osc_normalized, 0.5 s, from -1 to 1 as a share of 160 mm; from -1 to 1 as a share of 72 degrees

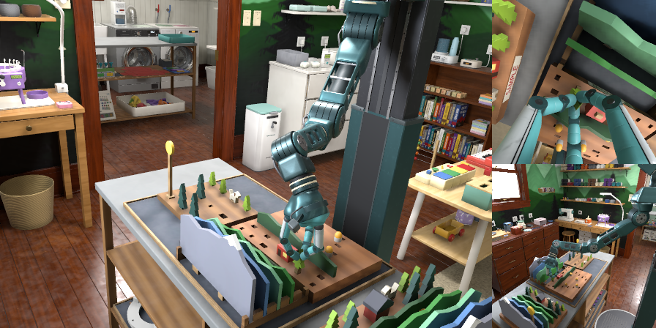R 550 318 96, -1 3 -100, 0 -100 -3, 4, tips 0 -5 148, 11 6 151, -11 7 151. Base. Camera 1149 875 645, -56 -74 -39, -81 58 6

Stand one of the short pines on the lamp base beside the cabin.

[0.001, -0.001, -0.078, 0.000, 0.000, 0.000, 0.89, 0.000, 0.000, 0.000, -0.006, -0.006, -0.006, 0.007, -0.006, -0.006, 0.000, 0.000, 0.000]
